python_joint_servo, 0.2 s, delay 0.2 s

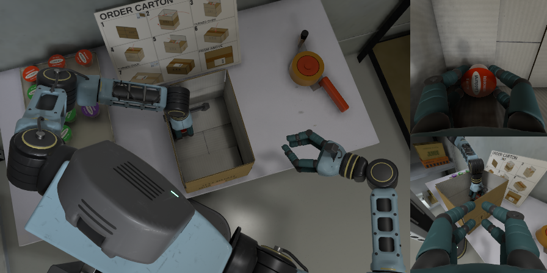R joints -1 69 -12 108 132 -68 3, 387 -205 291, 0 91 -41, 100 0 0, 10, tips 19 -13 132, 19 13 131, -19 13 131, -19 -13 131. L joints 43 35 -84 98 48 -75 109, 374 118 38, 0 1 -100, -73 -68 -1, 32, tips 19 24 131, 19 -24 130, -19 -24 131, -19 24 131. Torso joints 793. Base. Camera 85 -115 1250, 23 12 -97, 45 -89 0
right.servo_j([-0.023, 1.200, -0.218, 1.880, 2.298, -1.194, 0.054])
right.gripper.move(0.010)
right.move_thumb(0.019, -0.013, 0.132)
right.move_index(0.019, 0.013, 0.131)
right.move_middle(-0.019, 0.013, 0.131)
right.move_ring(-0.019, -0.013, 0.131)
left.servo_j([0.749, 0.619, -1.462, 1.708, 0.840, -1.306, 1.903])
left.gripper.move(0.032)
left.move_thumb(0.019, 0.024, 0.131)
left.move_index(0.019, -0.024, 0.130)
left.move_middle(-0.019, -0.024, 0.131)
left.move_ring(-0.019, 0.024, 0.131)
torso.move(0.793)
base.move(0.000, 0.000, 0.000)

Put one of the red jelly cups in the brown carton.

right.move_ring(-0.019, -0.014, 0.131)
left.gripper.move(0.036)
left.move_thumb(0.019, 0.028, 0.131)
left.move_index(0.019, -0.027, 0.130)
left.move_middle(-0.019, -0.027, 0.131)
left.move_ring(-0.019, 0.028, 0.131)
